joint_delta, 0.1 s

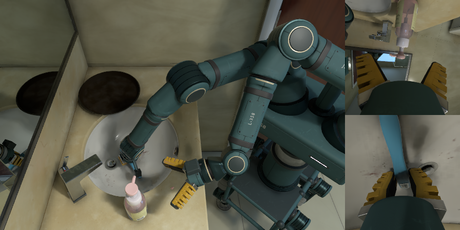R joints 11 74 -33 77 -24 24 107, 538 -470 691, -8 -36 -93, 98 -22 0, 25. L joints -72 82 -54 109 -8 -51 47, 595 -180 965, 78 -53 -34, 56 83 0, 87. Torso joints 126. Camera 818 57 1658, -46 -45 -77, -70 71 0

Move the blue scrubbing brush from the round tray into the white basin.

R503511500488503503503481 L500500500499500500500499
